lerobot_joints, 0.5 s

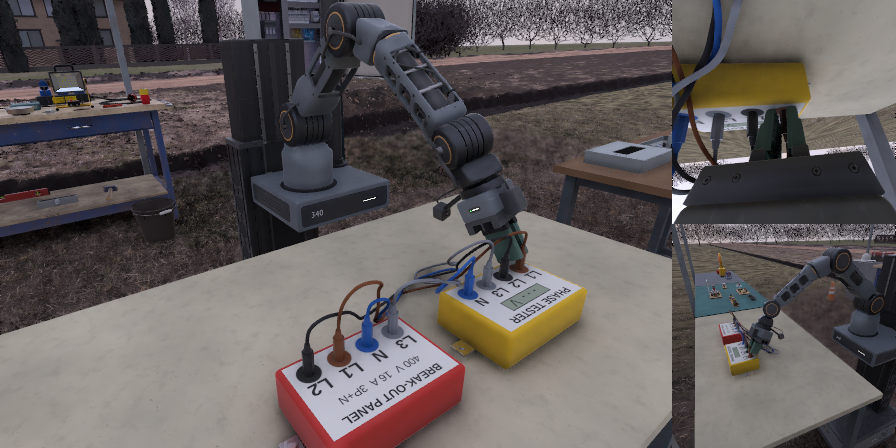R joints 2 41 84 20 25 -32, 684 1 931, 51 12 -85, -23 97 0, 11. Torso joints 484. Base. Camera 995 -531 1231, -76 50 -40, 56 83 -3
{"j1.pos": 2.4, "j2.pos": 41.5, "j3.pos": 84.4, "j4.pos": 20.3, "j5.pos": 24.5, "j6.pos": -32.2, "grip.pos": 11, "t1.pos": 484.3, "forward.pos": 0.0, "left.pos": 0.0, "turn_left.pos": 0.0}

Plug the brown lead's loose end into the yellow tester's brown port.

{"j1.pos": 2.4, "j2.pos": 41.5, "j3.pos": 84.4, "j4.pos": 20.3, "j5.pos": 24.6, "j6.pos": -32.1, "grip.pos": 28, "t1.pos": 484.6, "forward.pos": 0.1, "left.pos": 0.0, "turn_left.pos": 0.0}
